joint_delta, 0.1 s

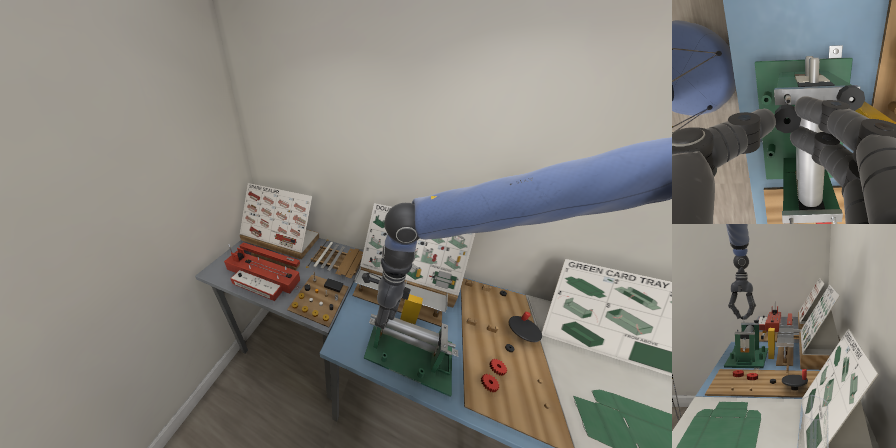R joints 106 12 -115 118 -64 4 -161, 581 69 196, 0 0 -100, 100 -9 0, 15, tips 0 -19 176, 15 19 178, -15 17 177. Torso joints 794. Base. Camera 138 34 828, 75 35 -56, 42 -91 0

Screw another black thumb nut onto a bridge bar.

R495491501490500499501485t500507498i500493497m500497499
